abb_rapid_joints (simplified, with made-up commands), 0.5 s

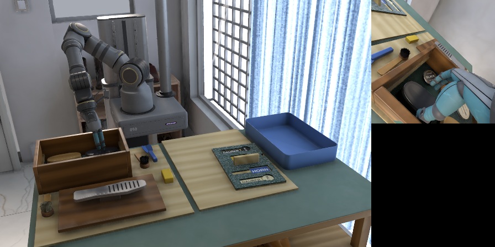R joints -59 -55 -90 129 -55 40 -1, 354 -187 86, -14 10 -99, 99 2 -14, 54, tips 13 6 104, 18 73 105, 4 73 105. Torso joints 510. Base. Camera 1516 -239 659, -87 27 -41, 31 95 -3
MoveAbsJ [-59.0,-54.8,-90.4,128.5,-54.5,39.5,-1.1], v10, fine, tool0;
g_MoveTo 54.2;
Set_thumb [13.0,5.8,104.5];
Set_index [18.1,72.8,105.5];
Set_middle [3.5,72.6,105.1];
Set_torso [509.9];
Set_base [0.0,0.0,0.0];

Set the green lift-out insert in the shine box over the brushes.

MoveAbsJ [-55.1,-54.6,-79.1,124.7,-47.4,49.4,-2.8], v150, fine, tool0;
Set_thumb [13.1,6.1,104.5];
Set_index [18.0,73.5,105.4];
Set_middle [3.6,72.8,105.2];
Set_base [0.1,0.1,0.0];
